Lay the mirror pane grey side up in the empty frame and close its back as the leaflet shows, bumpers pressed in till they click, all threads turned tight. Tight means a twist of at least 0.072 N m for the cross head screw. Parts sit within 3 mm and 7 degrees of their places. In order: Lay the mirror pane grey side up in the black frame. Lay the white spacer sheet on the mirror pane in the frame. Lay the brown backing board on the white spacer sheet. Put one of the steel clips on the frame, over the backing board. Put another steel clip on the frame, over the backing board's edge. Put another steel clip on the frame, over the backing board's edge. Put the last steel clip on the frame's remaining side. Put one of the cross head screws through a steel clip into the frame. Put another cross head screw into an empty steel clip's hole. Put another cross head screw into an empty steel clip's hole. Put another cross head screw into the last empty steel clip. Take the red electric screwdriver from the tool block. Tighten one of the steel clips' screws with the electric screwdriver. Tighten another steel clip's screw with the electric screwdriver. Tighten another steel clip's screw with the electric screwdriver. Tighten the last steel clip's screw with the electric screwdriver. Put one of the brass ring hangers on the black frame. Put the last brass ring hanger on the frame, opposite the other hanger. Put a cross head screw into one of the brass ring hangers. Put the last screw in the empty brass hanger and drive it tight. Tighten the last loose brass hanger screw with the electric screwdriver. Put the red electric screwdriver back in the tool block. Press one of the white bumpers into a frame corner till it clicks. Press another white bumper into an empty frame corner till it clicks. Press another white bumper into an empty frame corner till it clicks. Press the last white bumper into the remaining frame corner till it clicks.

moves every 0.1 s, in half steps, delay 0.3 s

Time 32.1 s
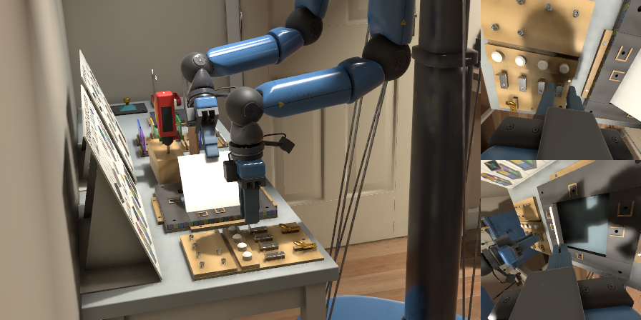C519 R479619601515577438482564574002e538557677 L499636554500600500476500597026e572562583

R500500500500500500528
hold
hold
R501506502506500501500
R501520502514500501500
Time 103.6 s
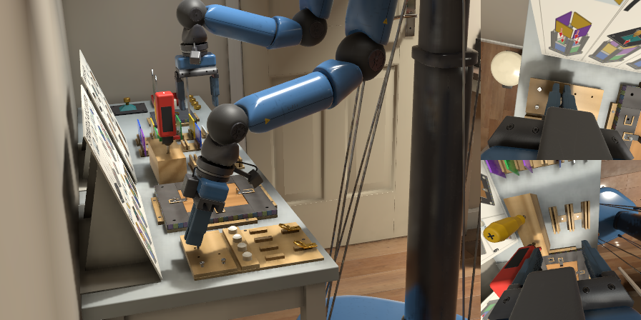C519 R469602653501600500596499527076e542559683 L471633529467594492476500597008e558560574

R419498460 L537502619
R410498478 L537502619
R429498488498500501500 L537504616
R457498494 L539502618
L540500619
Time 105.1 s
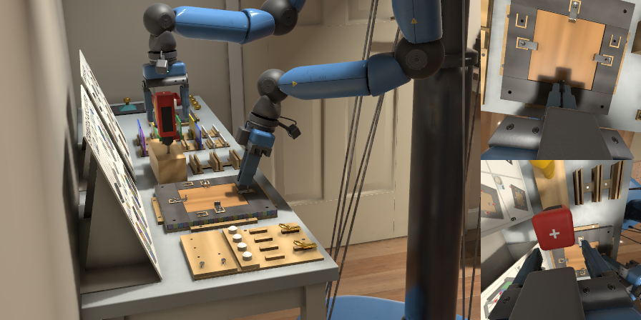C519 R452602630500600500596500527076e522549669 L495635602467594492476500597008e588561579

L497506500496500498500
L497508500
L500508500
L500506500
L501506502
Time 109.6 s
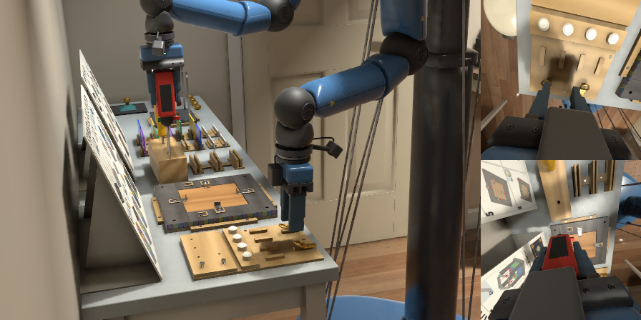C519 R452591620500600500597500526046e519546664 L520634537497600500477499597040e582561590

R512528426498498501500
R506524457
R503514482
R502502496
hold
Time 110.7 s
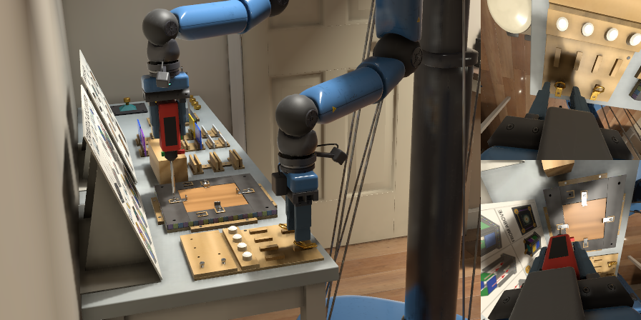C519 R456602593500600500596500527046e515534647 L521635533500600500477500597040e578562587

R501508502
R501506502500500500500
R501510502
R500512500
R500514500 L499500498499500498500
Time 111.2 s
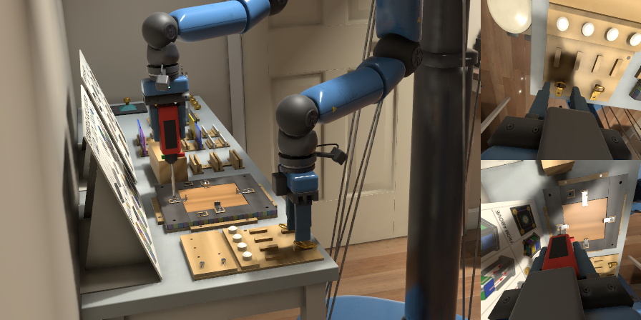C519 R456603593500600500596500527046e514534647 L522635533500600500477500597040e578562587

R501516502
hold
R500518503
R500520503
hold
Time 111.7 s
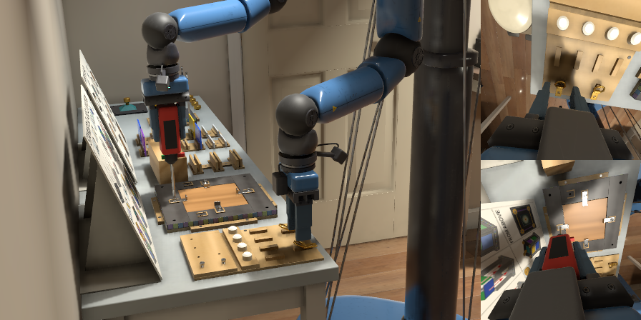C519 R456603593500600500596500527046e514533646 L522635533500600500477500597040e578562587

hold
hold
R501518502
hold
hold
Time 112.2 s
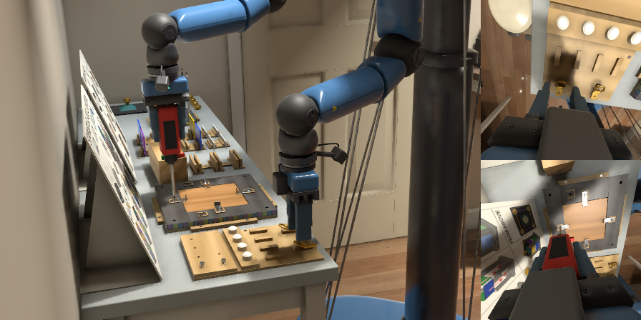C519 R456604593500600500596500527046e514533646 L522635533500600500477500597040e578562587

hold
hold
hold
hold
hold
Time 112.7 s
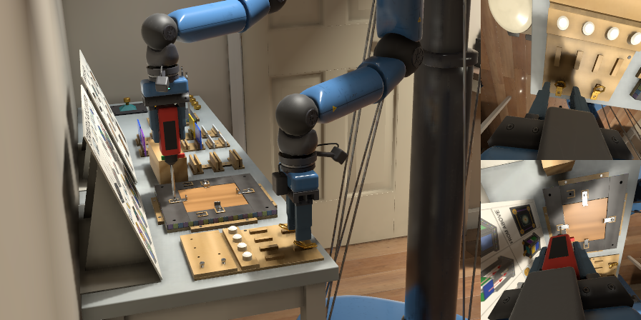C519 R456604593500600500596500527046e514533646 L522635533500600500477500597040e578562587

hold
hold
hold
hold
hold
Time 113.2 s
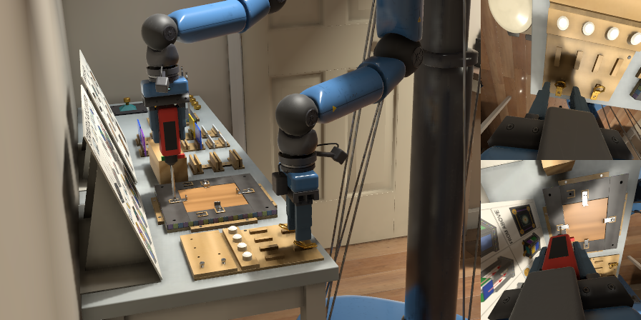C519 R456604593500600500596500527046e514533646 L522635533500600500477500597040e578562587

hold
hold
hold
hold
hold
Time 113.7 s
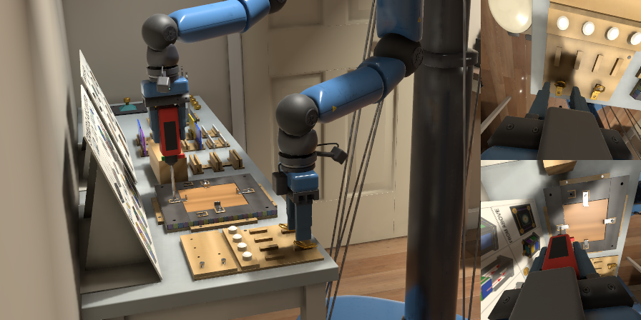C519 R456604593500600500596500529046e514533646 L522635533500600500477500597040e578562587

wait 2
R501514502500498500500
R501510502500492500500
R504490502
R512470496
R547468472500502500500
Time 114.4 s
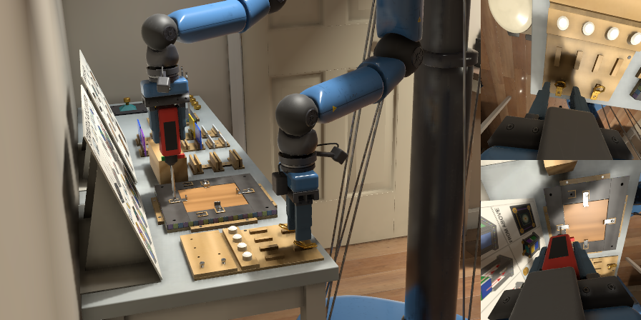C519 R456604593500600500595500530046e514533646 L522635533500600500477500597040e578562587

R583482451500504500500
R602494441500506500500
R597496442500506500500 L503500500
R571506458500504500500
R540512476500504500500
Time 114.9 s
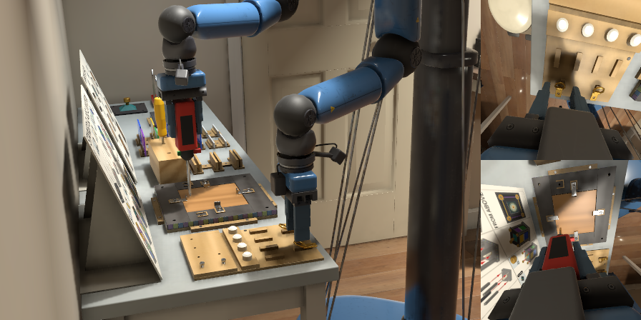C519 R469600585500600500595500530046e520537646 L521635533500600500477500597040e578562587

R515508490
hold
hold
hold
hold
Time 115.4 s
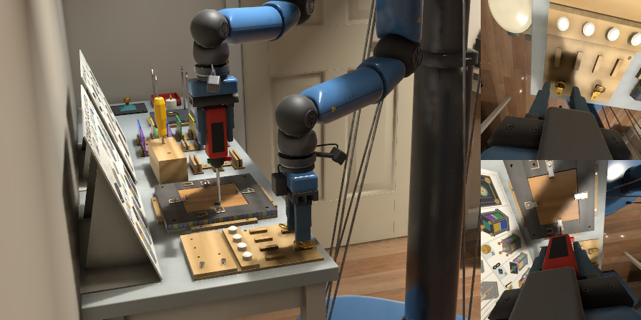C519 R482601577500600500596500526046e529540643 L521635533500600500477500597040e578562587

hold
R499504498
R499508498
R500510500
R502508499
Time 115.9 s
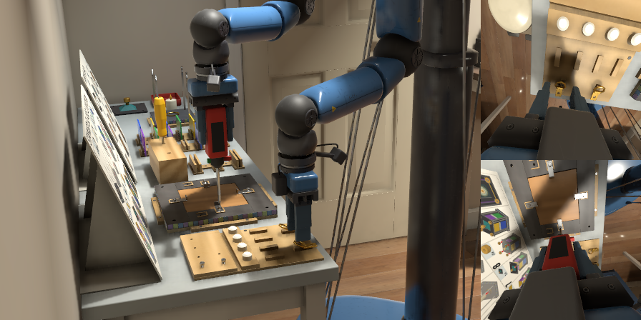C519 R482601577500600500596500526046e529540643 L522635533500600500477500597040e578562587

R501508502
R501510502
R501512502
R500514500
R501516502
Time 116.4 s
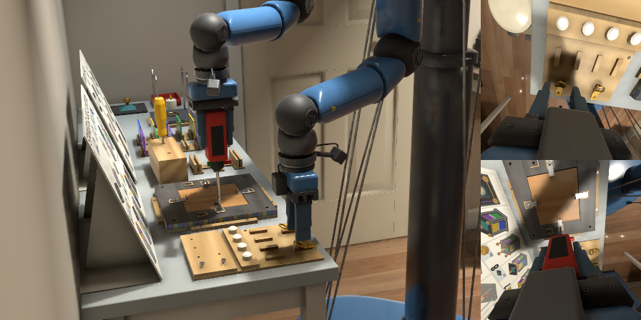C519 R482603577500600500596500526046e528539642 L522635533500600500477500597040e578562587

R501518502
R501520502
hold
hold
R500520503
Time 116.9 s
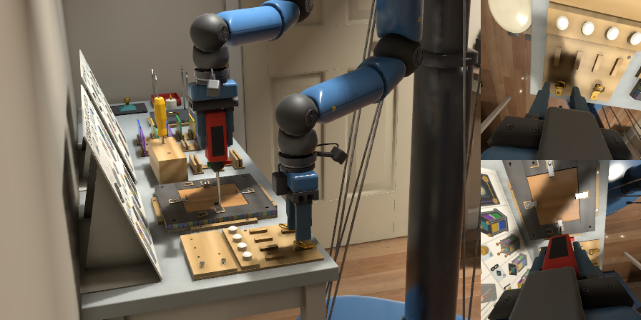C519 R482603577500600501596500526046e528539641 L522635533500600500477500597040e578562587

hold
hold
hold
hold
R501518502
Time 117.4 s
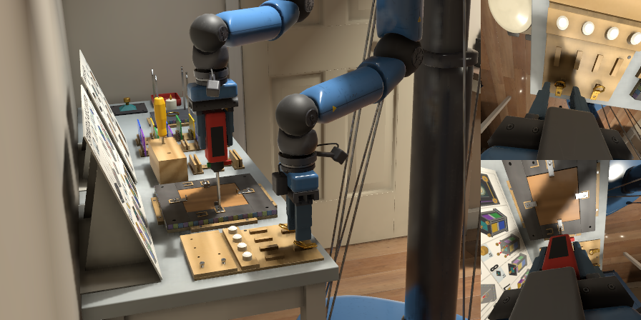C519 R482603577500600501596500526046e528538641 L522635533500600500477500597040e578562587

hold
hold
hold
hold
hold
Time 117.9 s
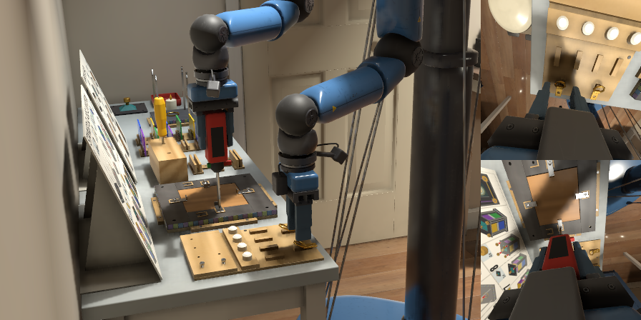C519 R482604577500600501596500526046e528538641 L522635533500600500477500597040e578562587

hold
hold
hold
hold
hold
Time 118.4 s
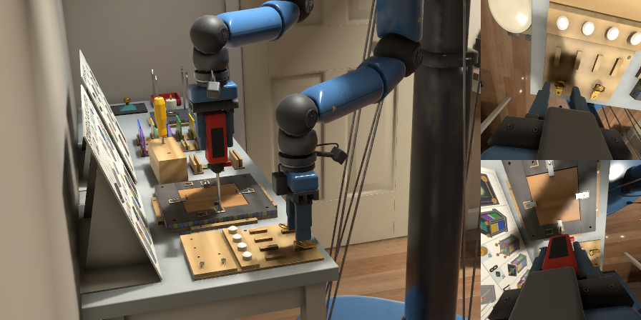C519 R482604577500600501596500526046e528539641 L522635533500600500477500597040e578562587

hold
hold
hold
hold
hold
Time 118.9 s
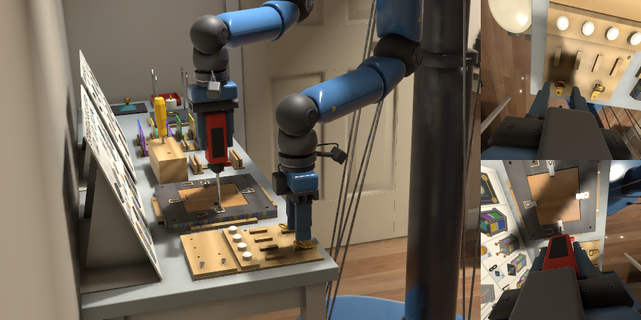C519 R482604577500600501596500528046e528539641 L522635533500600500477500597040e578562587

hold
hold
R501514502499498498500
R501510502499492498500
R503490503
R507468512
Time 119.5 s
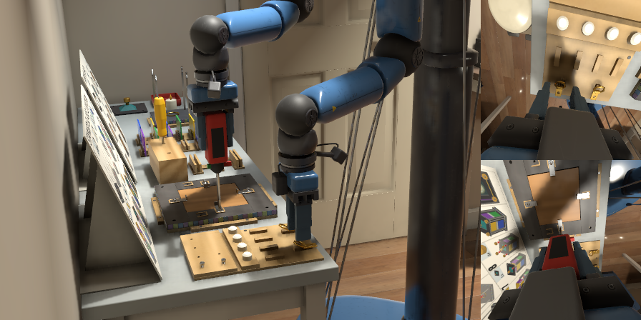C519 R482604577500600501596500528046e528539641 L522635533500600500477500597040e578562587

R528466544
R548482579500504500500
R562496599500506500500
R560498600500506500500
R546506576503506500500
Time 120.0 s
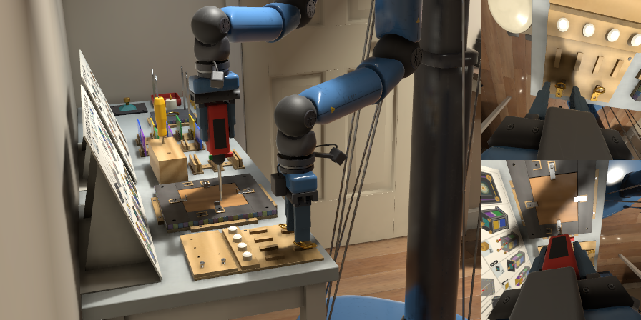C519 R485600581500600500595500532046e531544646 L521636532500600500477500597040e578562587

R525514544
R509512518502502499500
hold
hold
hold
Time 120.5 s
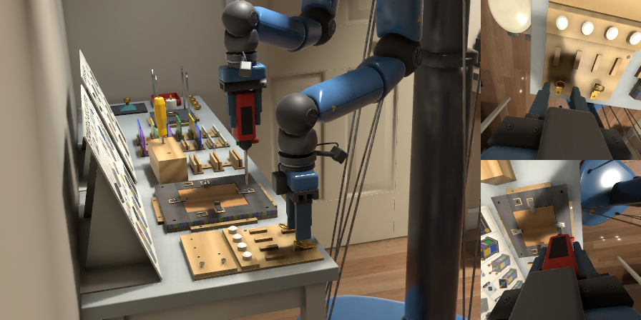C519 R498601603500600500596500527046e544556666 L522635533500600500477500597040e578562587

hold
hold
R501498502
R501498502
hold
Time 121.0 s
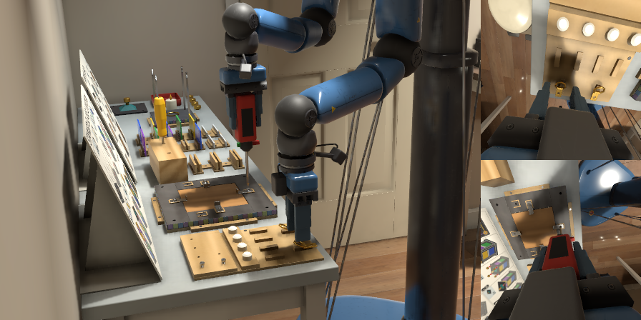C519 R498601603500600500596500527046e545557666 L521635533500600500477500597040e578562587

hold
R503502500
R503508500
R501510502
R500510500
